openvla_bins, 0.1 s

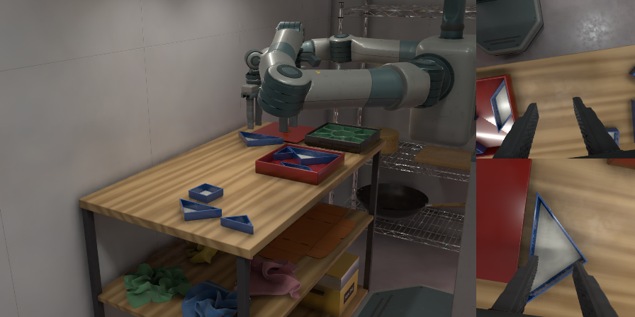R 66 -137 2107, 1 95 32, -52 28 -81, 52. L 146 -97 1535, 1 95 32, -53 28 -80, 53. Base. Camera 637, -1 -95 -33

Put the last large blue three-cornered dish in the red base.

128 133 130 128 128 128 104 128 128 128 128 128 128 105 128 128 128
